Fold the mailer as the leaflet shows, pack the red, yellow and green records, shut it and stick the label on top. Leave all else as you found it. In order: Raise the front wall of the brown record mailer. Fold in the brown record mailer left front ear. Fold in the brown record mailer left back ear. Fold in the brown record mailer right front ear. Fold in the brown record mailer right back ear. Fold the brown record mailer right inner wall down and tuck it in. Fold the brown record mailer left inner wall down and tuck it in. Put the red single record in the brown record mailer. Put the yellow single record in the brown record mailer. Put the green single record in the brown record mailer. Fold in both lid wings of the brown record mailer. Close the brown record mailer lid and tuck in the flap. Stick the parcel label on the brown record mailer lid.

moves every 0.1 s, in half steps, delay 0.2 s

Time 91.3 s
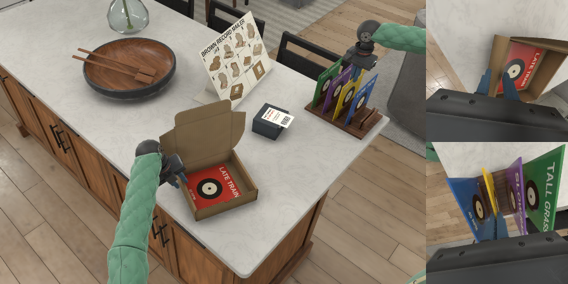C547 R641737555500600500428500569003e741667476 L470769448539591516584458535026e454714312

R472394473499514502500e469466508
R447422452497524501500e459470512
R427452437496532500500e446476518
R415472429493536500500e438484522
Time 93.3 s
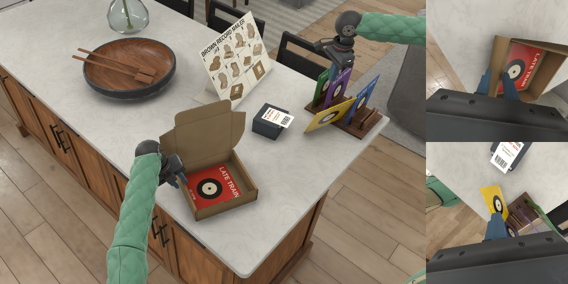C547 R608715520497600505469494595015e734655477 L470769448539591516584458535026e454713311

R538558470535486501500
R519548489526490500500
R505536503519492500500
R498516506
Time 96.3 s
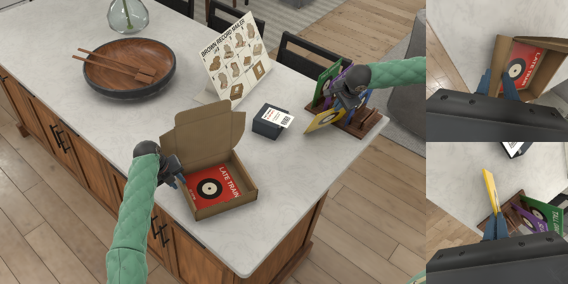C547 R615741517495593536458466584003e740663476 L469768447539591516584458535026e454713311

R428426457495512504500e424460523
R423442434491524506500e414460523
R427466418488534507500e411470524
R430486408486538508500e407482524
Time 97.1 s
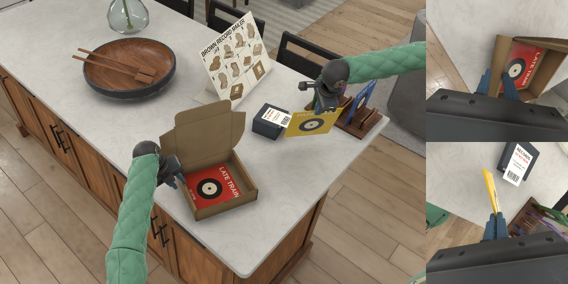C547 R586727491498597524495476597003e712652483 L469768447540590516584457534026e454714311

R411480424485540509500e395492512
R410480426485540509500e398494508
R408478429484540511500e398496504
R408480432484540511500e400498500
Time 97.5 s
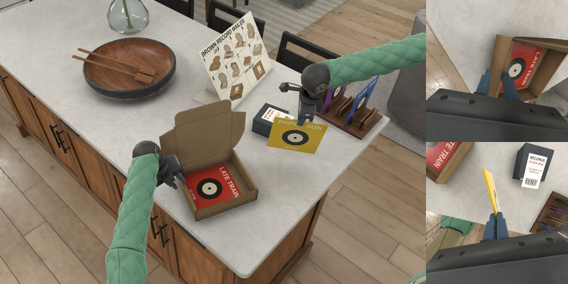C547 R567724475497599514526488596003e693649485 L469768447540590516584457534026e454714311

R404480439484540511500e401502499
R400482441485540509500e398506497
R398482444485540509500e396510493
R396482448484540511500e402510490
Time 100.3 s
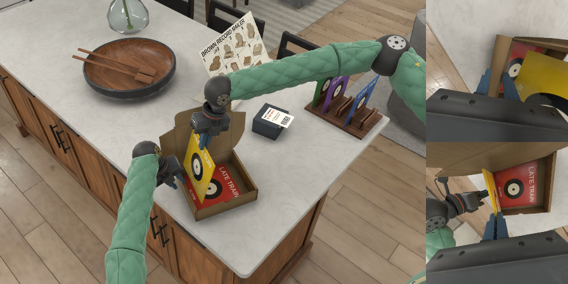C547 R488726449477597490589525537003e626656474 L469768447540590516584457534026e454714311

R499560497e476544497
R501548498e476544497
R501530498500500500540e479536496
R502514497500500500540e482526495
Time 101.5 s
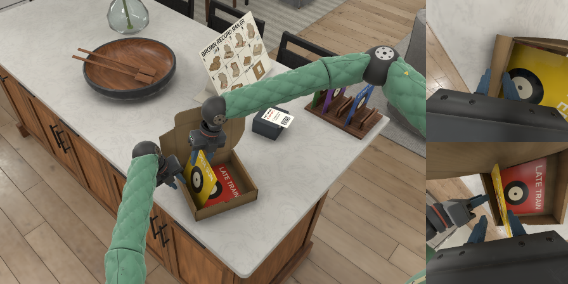C547 R489742449476597490589526537044e625663476 L469768447540590516584457534026e454713311

R570552528
R562560525e531536518
R553564522
R548570518
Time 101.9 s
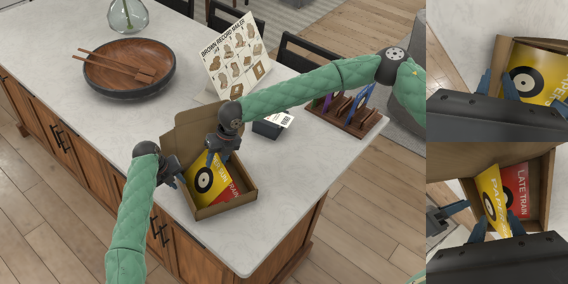C547 R502753455476596490589526537044e637668481 L469768447540590516584457534026e454713311

R542574515501502498500
R536580514502500497500e498548503
R527578510503500495500e485540498
R518564505504500490500e474534493
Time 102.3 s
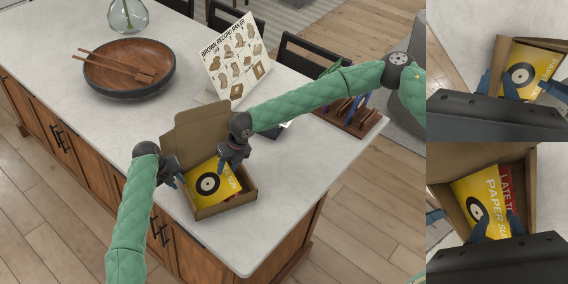C547 R510769458477597490590525537044e642675484 L469768447540590516584457534026e454714311

R511540502504500490500
R508518503505500489500
R511506502505500489500
R509490501504500493500
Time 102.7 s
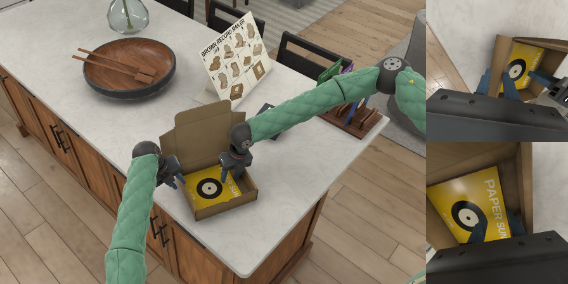C547 R513780459484598493591518537044e639679483 L469768447540590516584457534026e454714311

R508482503
R504484500
hold
hold
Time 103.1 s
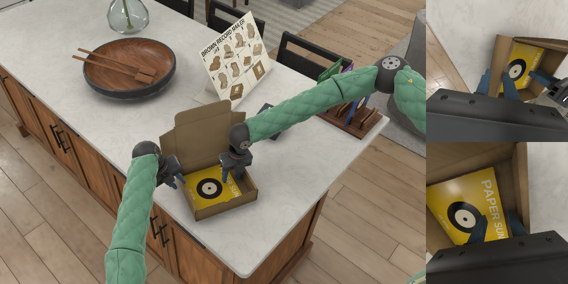C547 R514778460487599495592514538044e638677482 L469768447540590516584457534026e454714311

hold
R508452498
R514406497500502500500e513460501
R518378497500506500500e514442500
R523384501499512497494e515444498
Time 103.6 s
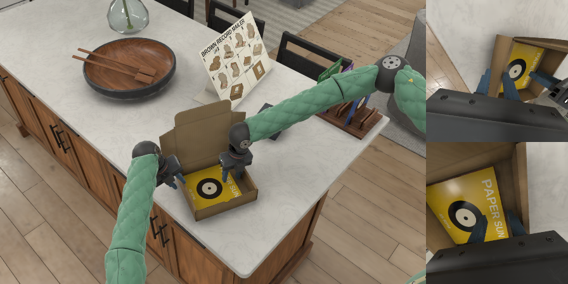C547 R515772460487599495592514538044e641672483 L469768447540590516584457534026e454714311

R533396519499518497500e529454502
R544408542499522497500e542462505
R561434565499522497500e553478510
R570458576498522496500e561490513
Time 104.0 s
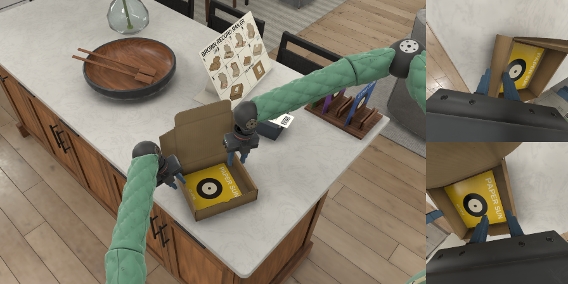C547 R520750462488599496595513528038e650659483 L469768447540590516584457534026e454714311

R578474583499522497500e561498513
R578478585500522496500e562500511
R576480582500522496500e556506509
R577478584499522497500e558508509
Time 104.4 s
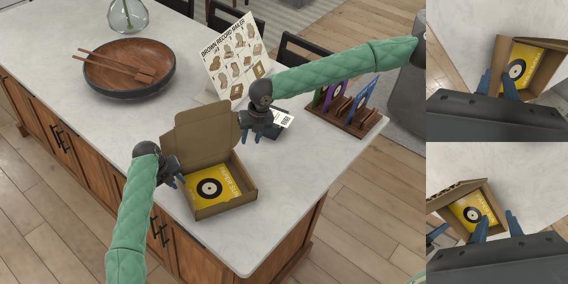C547 R534741478489599497599511513038e665655486 L469768447540590516584457534026e454714311

R578482585499522497500e558506506
R580482587499522497500e554504504
R578482583499522497500e548504502
R577478584499522497500
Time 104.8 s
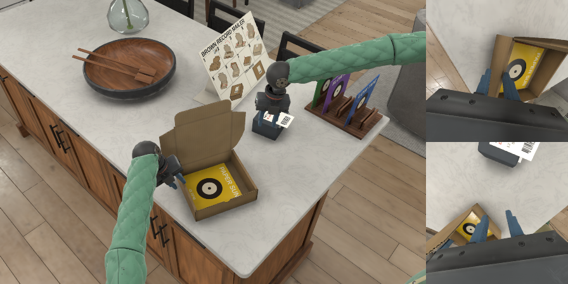C547 R550738495491600498600509497038e681654487 L469768447540590516584457534026e454714311

R578480583500522496500
R578480585500524496500e538508500
R576482582499522497500e532504499
R576480582499522497500e529508499
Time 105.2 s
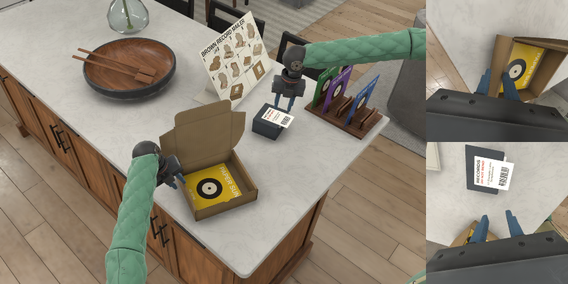C547 R566734513493600499598507481038e694654486 L469768447540590516584457534026e454714311

R579480584500522496500e526512500
R578478585500522496500e522510500
R576480582499522497500e514506500
R574480581501522498500e512508500
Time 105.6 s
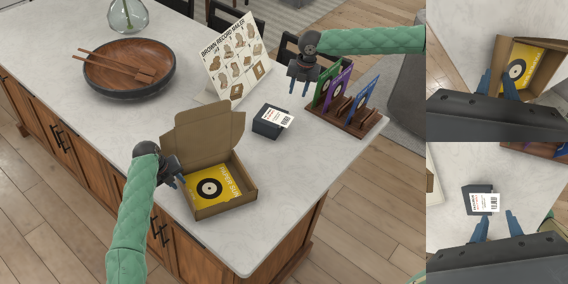C547 R582731530495600500594504465038e704654485 L469768447540590516584457534026e454714311

R576480582502522497500e506508502
R576482582500522496500e499508502
R575480583500522496500e493508503
R576480582500522496500e491510504
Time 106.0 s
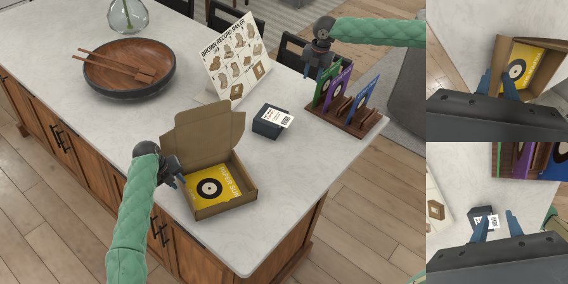C547 R598727548497600500587503451038e710654484 L469768447540590516584457534026e454713311

R574480581501522498500e487510506
R572482577501522498500e481512507
R557490560501516498500e476512508
R537500538501510498500
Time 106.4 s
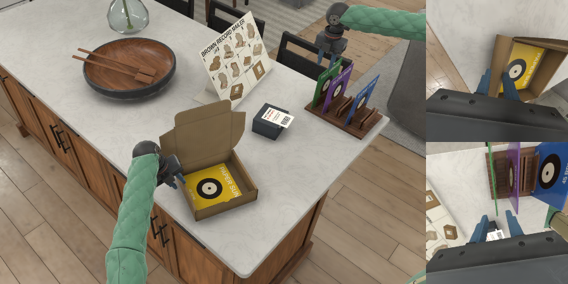C547 R614724566499600500578501437038e713655484 L469768447540590516584457534026e454713311

R516504515
R503500502501502498500
hold
hold
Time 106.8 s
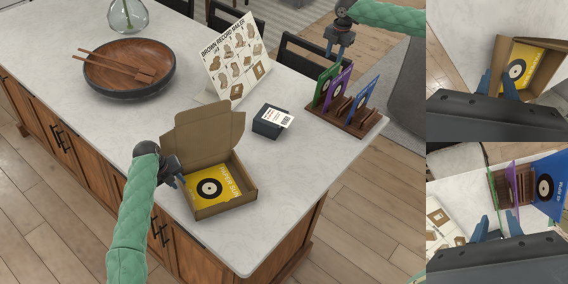C547 R621724573499600500574500432038e713656484 L469768447540590516584457534026e454713311

hold
hold
R500496496
R499496494
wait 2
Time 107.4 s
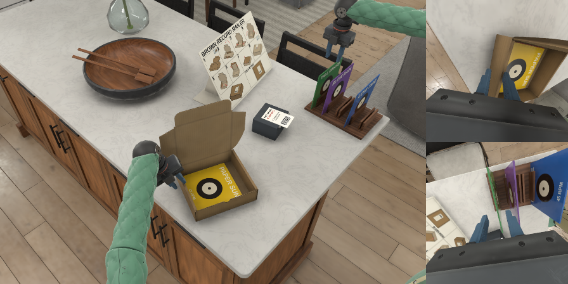C547 R621724573500600500573500432038e713656484 L469768447540590516584457534026e454713311

hold
R506522502500502500500
R512546508
R511552505
R504538500
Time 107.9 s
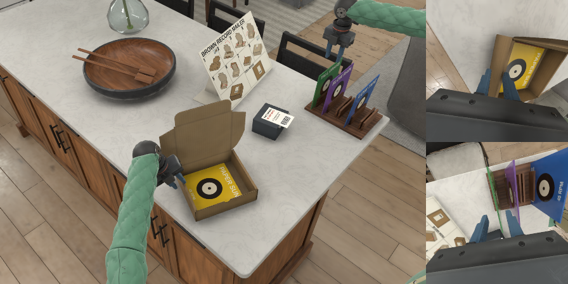C547 R621727573500600500573500432038e713658484 L469768447540590516584457534026e454713311

R500532496e470516510
R499528497
R499516497
hold
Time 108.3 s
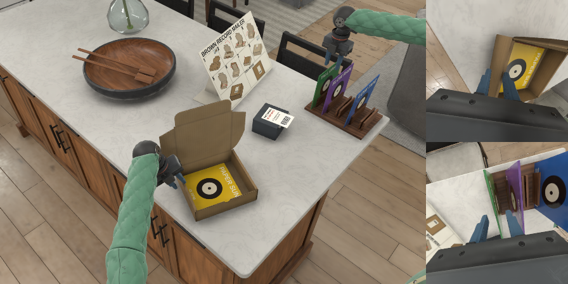C547 R622736574500600500573500432038e712661485 L469768447540590516584457534026e454713311

hold
R500494496500500500462
hold
hold
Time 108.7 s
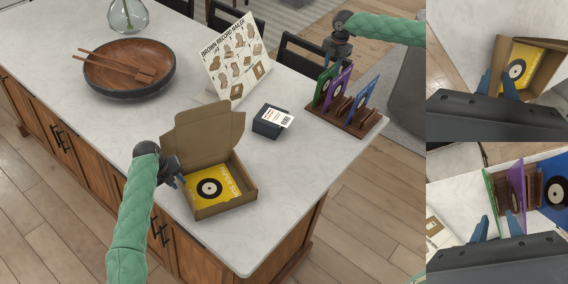C547 R622738574500600500573500432038e712662485 L469768447540590516584457534026e454713311

R499496497
hold
hold
hold
hold
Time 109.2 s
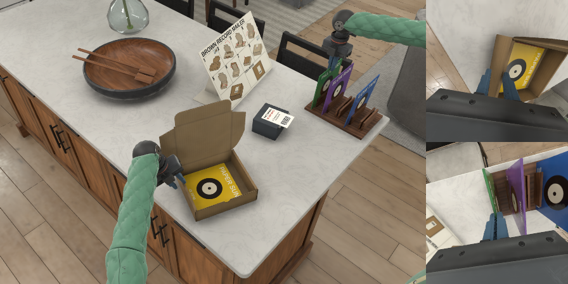C547 R622738574500600500573500431003e712662485 L469768447540590516584457534026e454713311

R499488497
R499452497
R499410494
R491388485500498500500e476464497
R479392473502494501500e473460497
R458406454501486503500e471464498
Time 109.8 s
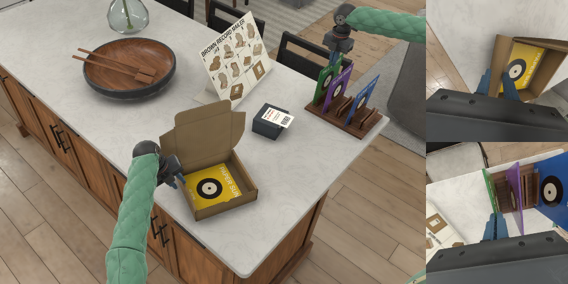C547 R622727574500600500573500432003e713656484 L469768447540590516584457534026e454713311

R443430437501482503500
R433446427500482504500
R432452424500482504500e470488502 L502504497
R430454420500480504500e466482502
